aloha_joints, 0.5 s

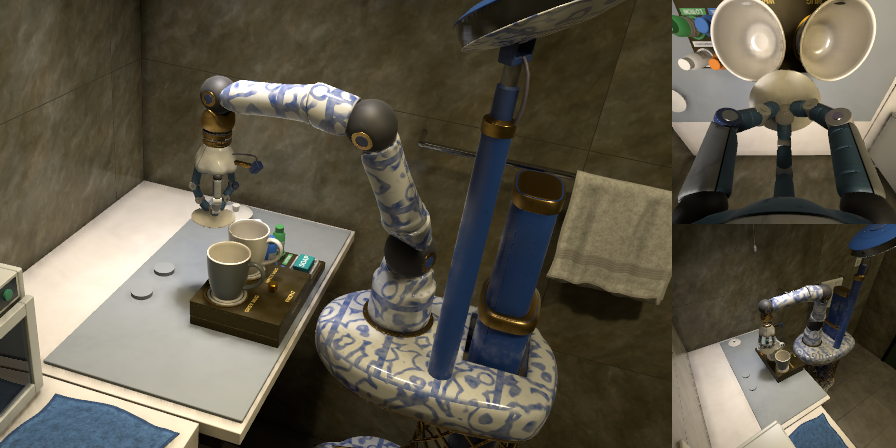R joints -61 24 -69 92 23 80 -71, 485 66 1063, 1 0 -100, 50 87 0, 16, tips 0 -15 146, 14 8 145, -14 9 146. Torso joints 473. Base. Camera -69 1313 1798, 19 -85 -48, -95 -28 11
[-1.062, 0.414, -1.210, 1.600, 0.394, 1.394, -1.234, 0.11, 0.000, -0.015, 0.146, 0.014, 0.008, 0.145, -0.014, 0.009, 0.146, 0.473, 0.000, 0.000, 0.000]

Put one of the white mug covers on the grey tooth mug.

[-1.515, 0.257, -1.354, 1.785, 0.257, 1.310, -0.947, 0.01, 0.000, -0.008, 0.143, 0.004, 0.003, 0.140, -0.002, 0.002, 0.140, 0.472, 0.000, 0.000, 0.000]
